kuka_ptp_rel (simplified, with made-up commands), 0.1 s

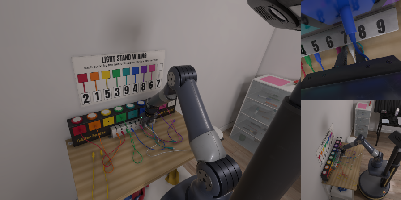R joints 8 54 78 6 29 -13, 639 -69 40, 34 1 -94, 1 -100 -1, 23. Torso joints 445. Base. Camera -84 386 712, 73 -49 -49, -53 -85 5

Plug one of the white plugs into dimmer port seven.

PTP_REL {A1 0.08, A2 -1.04, A3 0.13, A4 -0.12, A5 0.91, A6 0.08}
GRIP(22.6)
